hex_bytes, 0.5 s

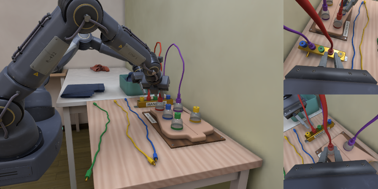R 84 246 884, 24 71 67, 95 -2 -32, 20. L 31 286 1073, 31 76 -57, -88 1 -47, 20. Base. Camera 363, 0 27 96, 100 -1 0

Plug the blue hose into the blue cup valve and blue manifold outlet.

5EC8A251F7F93CE6E7CB16EA8A86837FD4008A7C9E800800800
